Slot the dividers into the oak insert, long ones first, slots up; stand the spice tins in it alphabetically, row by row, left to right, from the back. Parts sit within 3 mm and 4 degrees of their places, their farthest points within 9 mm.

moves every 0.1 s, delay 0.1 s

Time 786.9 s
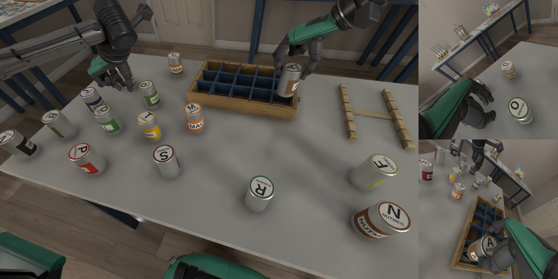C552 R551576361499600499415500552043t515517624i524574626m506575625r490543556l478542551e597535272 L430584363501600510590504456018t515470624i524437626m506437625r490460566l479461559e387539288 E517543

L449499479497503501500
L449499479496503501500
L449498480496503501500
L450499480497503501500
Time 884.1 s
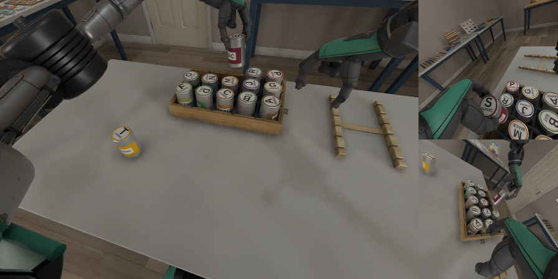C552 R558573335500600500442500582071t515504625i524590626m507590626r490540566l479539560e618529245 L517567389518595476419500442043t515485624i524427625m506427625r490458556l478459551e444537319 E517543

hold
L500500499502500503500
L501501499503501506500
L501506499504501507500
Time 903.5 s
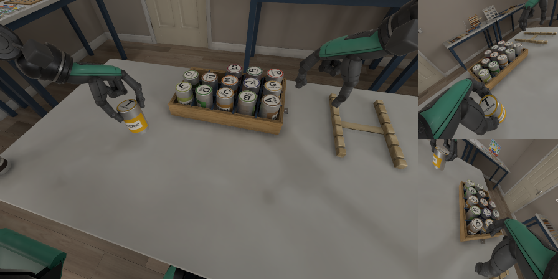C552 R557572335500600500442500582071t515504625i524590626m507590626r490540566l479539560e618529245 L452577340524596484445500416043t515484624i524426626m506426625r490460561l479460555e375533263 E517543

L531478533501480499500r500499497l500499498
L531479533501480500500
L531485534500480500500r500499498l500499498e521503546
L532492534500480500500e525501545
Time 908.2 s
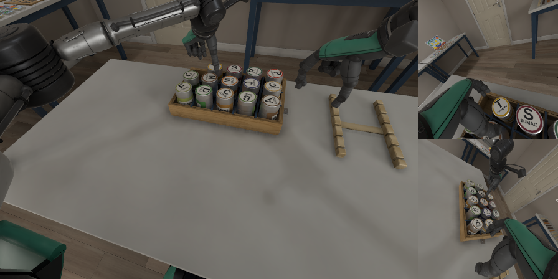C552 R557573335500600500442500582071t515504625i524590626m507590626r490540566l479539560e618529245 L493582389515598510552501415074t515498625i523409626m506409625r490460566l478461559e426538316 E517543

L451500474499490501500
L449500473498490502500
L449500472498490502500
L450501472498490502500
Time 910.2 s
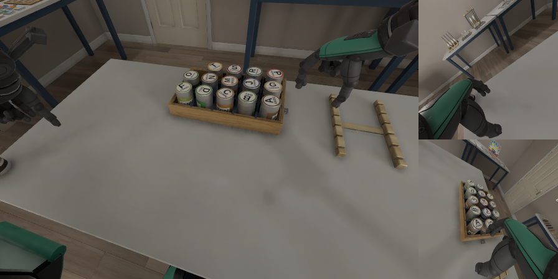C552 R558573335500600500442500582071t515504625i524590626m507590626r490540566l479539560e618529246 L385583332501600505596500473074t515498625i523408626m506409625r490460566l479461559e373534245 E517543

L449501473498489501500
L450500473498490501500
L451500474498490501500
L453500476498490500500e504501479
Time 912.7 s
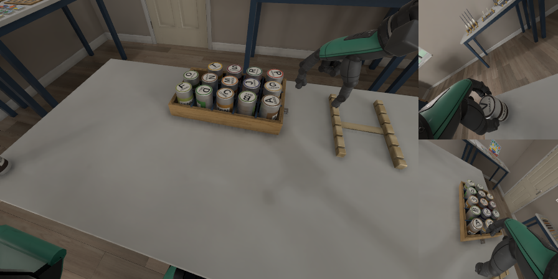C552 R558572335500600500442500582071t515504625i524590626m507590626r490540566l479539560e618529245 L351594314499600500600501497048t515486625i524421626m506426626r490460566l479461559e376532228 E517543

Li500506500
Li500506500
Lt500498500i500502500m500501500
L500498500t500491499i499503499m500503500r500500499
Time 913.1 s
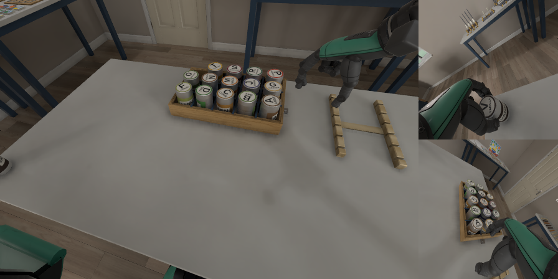C552 R558572335500600500442500582071t515504625i524590626m507590626r490540566l479539560e618529245 L351594314499600500600501497047t515488625i524427626m506425625r490460566l479461559e376532228 E517543

L500491500t501485498i499505499m500506499r500500497l500500498
L502483501t501484497i499507498m500507498
L510478506500502500500t501485498i499508498r500500497l501500497e499502502
L520477513500505500500t501485498i499510498m500508498r500500497e498503508
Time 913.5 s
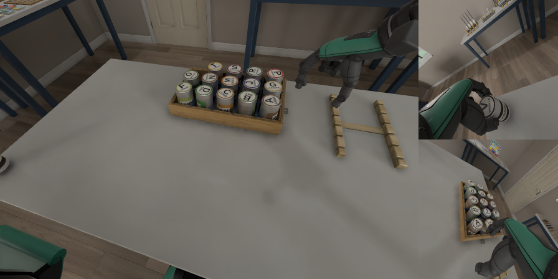C552 R558572335500600500442500582071t515504625i524590626m507590626r490540566l479539560e618529245 L352589315499600500600501496044t515485624i524426625m506427625r490460563l479461557e376532228 E517543

L533482520500508500500l501499498e497502517
L542489526499509500500r500500497l500500498e495502524
L545491529500510500500
L545492529500510500500t501484498i499508499r500499497l500500498
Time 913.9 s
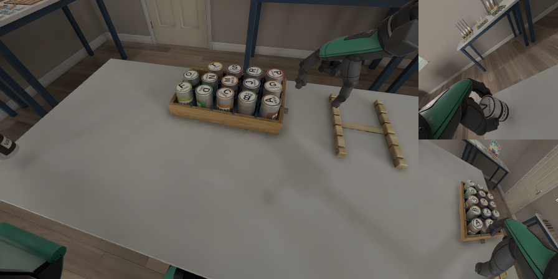C552 R558573335500600500442500582071t515504625i524590626m507590626r490540566l479539560e618529245 L367583324499600500599501485043t515485624i524427625m506427625r490460560l479460554e374533237 E517543

L545493528500510500500
L546493528500510500500
L546492528500510500500r499499498l500499498
L546492528500510499500
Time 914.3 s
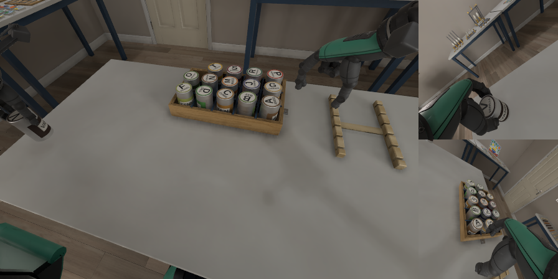C552 R558573335500600500442500582071t515504625i524590626m507590626r490540566l479539560e618529246 L386580336499600500596501470043t515485624i524426626m506427625r490459558l479460553e374533253 E517543

L545492528500510499500
L545493528500511500500r500498499l500499499
L545493528500511500500
L545492528500510500500
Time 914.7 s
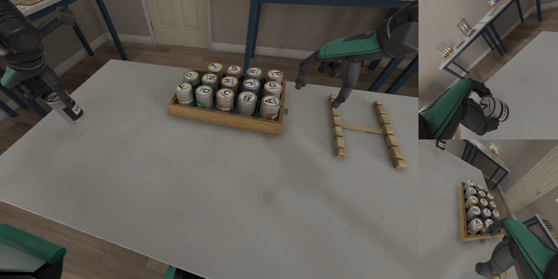C552 R558573335500600500442500582071t515504625i524590626m507590626r490540566l479539560e618529246 L406577348499600500590501456043t515485624i524426626m506427625r490457556l478459551e378535271 E517543

L546492528500510500500
L546492528500510500500
L545492528501510500500e523500537
L545492528501510500500e525498535
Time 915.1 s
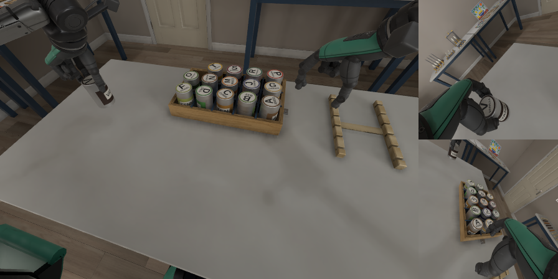C552 R558573335500600500442500582071t515504625i524590626m507590626r490540566l479539560e618529245 L425574360499600499582500443043t515485624i524426626m506427625r490457556l478458551e387536288 E517543

L545492528501510500500e528498534
L546493528500510500500e530499532
L546491528500511499500e531497529
L545492528501511500500
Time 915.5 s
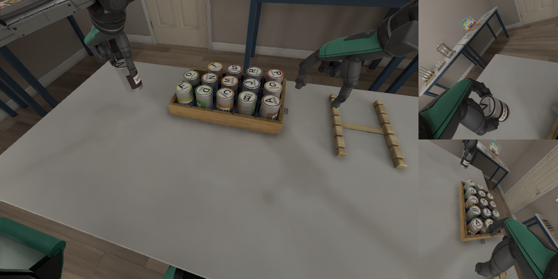C552 R558573335500600500442500582071t515504625i524590626m507590626r490540566l479539560e618529245 L445571372499600499573501432043t515485624i524426626m506427625r490457556l478458551e400535302 E517543

L545492528501510500500
L545492528501510500500
L545494528501510500500
L545496528501510500500
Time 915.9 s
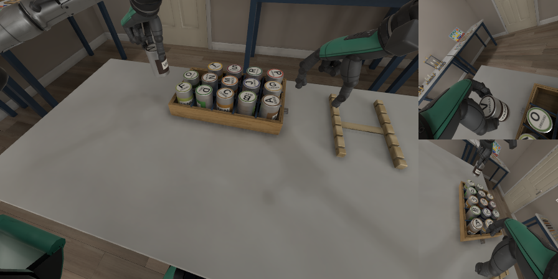C552 R557572335500600500442500582071t515504625i524590626m507590626r490540566l479539560e618529245 L464568384498600500562501421043t515485624i524426626m506427625r490457556l478458551e416533313 E517543

L544497527500510499500
L541498526500509499500e540494511
L532499520501507500500
L522498514502505500500
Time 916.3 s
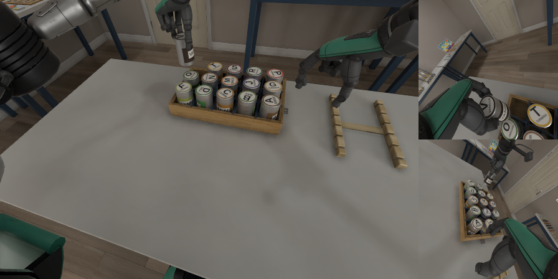C552 R558573335500600500442500582071t515504625i524590626m507590626r490540566l479539560e618529245 L482567396499600499550500414043t515485624i524426626m506427625r490457556l478458551e433532318 E517543

L510500507501503500500
hold
hold
hold
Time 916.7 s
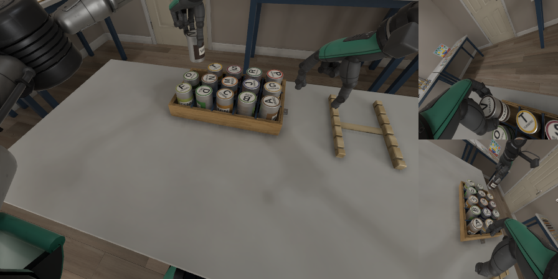C552 R558573335500600500442500582071t515504625i524590626m507590626r490540566l479539560e618529246 L487568398498600500547501412043t515485624i524426626m506427625r490457556l478458551e436532318 E517543

L499508500
L499519501
L499534502500501500500
L498543502500501501500
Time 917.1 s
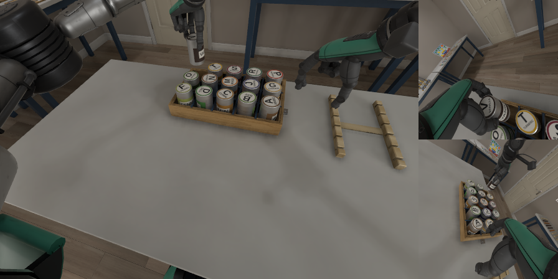C552 R558573335500600500442500582071t515504625i524590626m507590626r490540566l479539560e618529246 L486573399498600500547501412043t515485624i524426626m506427625r490457556l478458551e436535318 E517543

L498543501
L499536499e499512500
L500525499
L500515499
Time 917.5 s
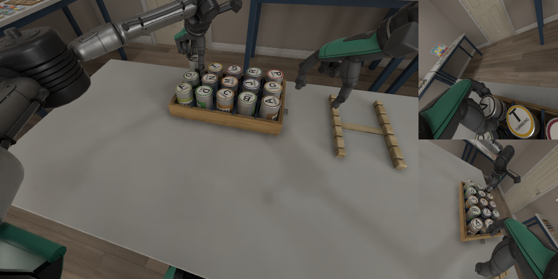C552 R558573335500600500442500582071t515504625i524590626m507590626r490540566l479539560e618529245 L486590399497600500546501411043t515485624i524426626m506427625r490457556l478458551e435541318 E517543

L500507499
hold
hold
L501502500
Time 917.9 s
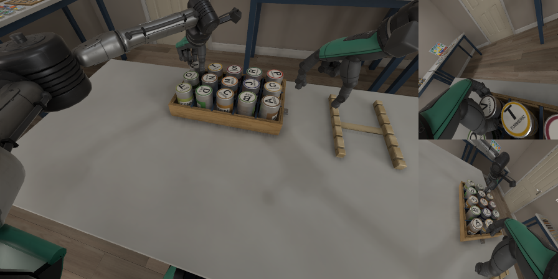C552 R558573335500600500442500582071t515504625i524590626m507590626r490540566l479539560e618529246 L486593399498600500546501411043t515485624i524426626m506427625r490457556l478458551e435542318 E517543

L501504500500499501500
Lt502484498
hold
hold
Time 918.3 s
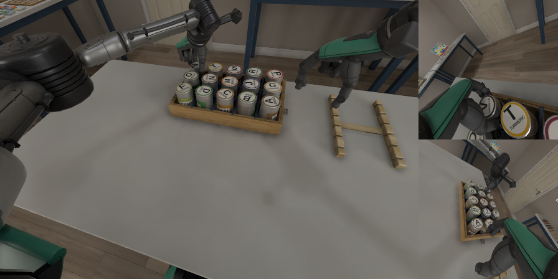C552 R558573335500600500442500582071t515504625i524590626m507590626r490540566l479539560e618529246 L486593399497600500547502412043t515485624i524426626m506427625r490457556l478458551e436542318 E517543

L500504500t501492499i499504499m500504499
Lt500499500i500500501m500501500
Lt500501500i500499500m500499500
L501504499t500501500i500498500m500498500
Lt500502500i500498499m500498500
L500498500t500503500i500497500m500497500
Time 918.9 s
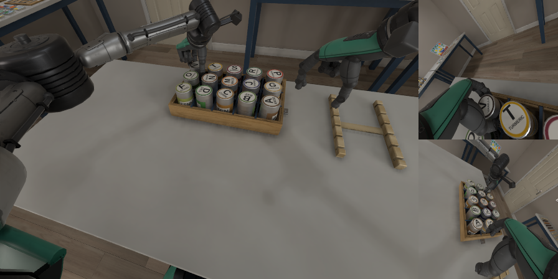C552 R558573335500600500442500582071t515504625i524590626m507590626r490540566l479539560e618529245 L486594399497600500547502412047t515487624i524424626m506425625r490457556l478458551e436543318 E517543

L500491500t500507500i500491500m500490500r500502504l500501503
L499483500t500510500i500487500m500487500r500501503
L496474499500502500500t500506500r500502507l501502506
L491469497499504500500r500500504l501501503
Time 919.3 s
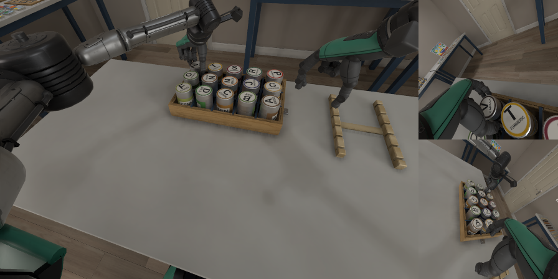C552 R558573335500600500442500582071t515504625i524590626m507590626r490540566l479539560e618529245 L486590399497600500547502412067t515495624i524413626m507414625r490458559l478459553e435540318 E517543

L479471495500510499500i500499500r500500504
L467477493500515499500m500499500r500500502l500500502e455491488
L460481493500518499500r500500502e450492483
L459483493500519499500
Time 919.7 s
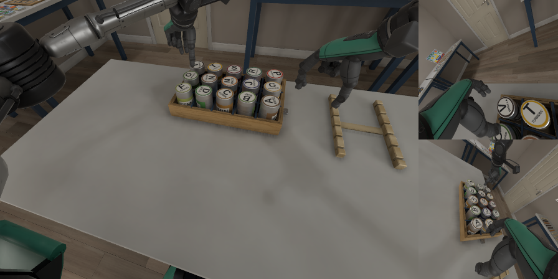C552 R558573335500600500442500582071t515504625i524590626m507590626r490540566l479539560e618529245 L476578397498600501532501405070t515496624i524411626m507411625r490459564l478461557e419536314 E517543

L460485492499519499500r500501501l500500502
L463485492499517499500r500501501
L470488494500514500500r500501501l501500501
L479492496500510500500
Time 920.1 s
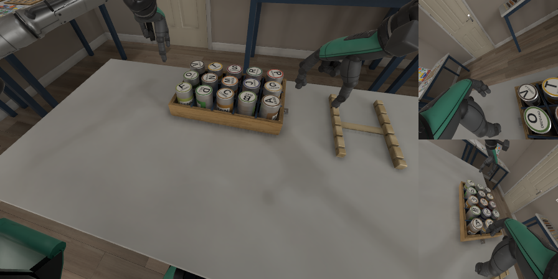C552 R558573335500600500442500582071t515504625i524590626m507590626r490540566l479539560e618529245 L460572394499600501506501400070t515496624i524411626m507411625r490460565l478461559e403536305 E517543

L490496498
L497499500
L500500500500500500500
hold
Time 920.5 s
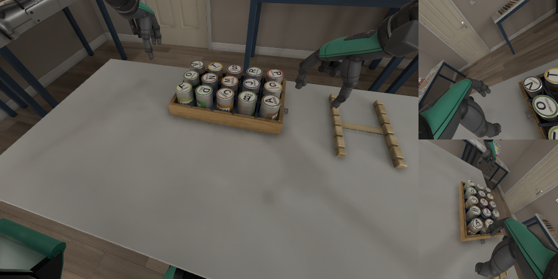C552 R558573335500600500442500582071t515504625i524590626m507590626r490540566l479539560e618529245 L455571393499600501499500400070t515496624i524411626m507411625r490460566l479461559e401536303 E517543

hold
hold
hold
hold
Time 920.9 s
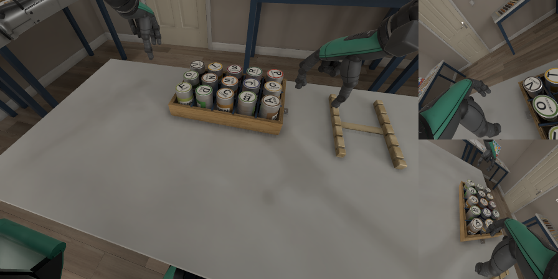C552 R558573335500600500442500582071t515504625i524590626m507590626r490540566l479539560e618529245 L456571393499600501499501400070t515496624i524411626m507411625r490460566l479461559e401536303 E517543

hold
hold
hold
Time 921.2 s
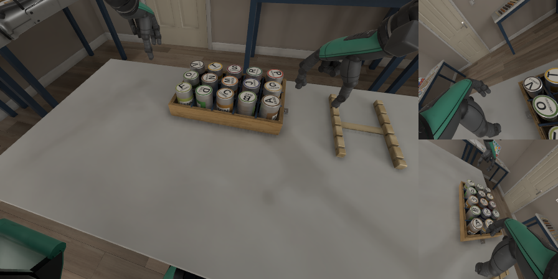C552 R558573335500600500442500582071t515504625i524590626m507590626r490540566l479539560e618529245 L456571393499600501499501400070t515496624i524411626m507411625r490460566l479461559e401536303 E517543

hold
hold
hold
hold
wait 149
done
